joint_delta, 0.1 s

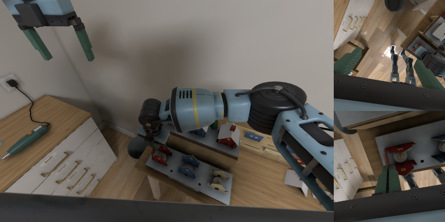R joints 99 1 -105 86 -94 74 -71, 407 66 905, 1 0 -100, -38 -93 -1, 2. L joints -17 145 41 88 135 -87 31, 471 287 1261, 0 0 -100, 0 -100 0, 110. Torso joints 490. Base. Camera 129 4 1415, 69 3 -72, 5 -100 0

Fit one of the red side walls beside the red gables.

R495497497494500501501498 B500500500
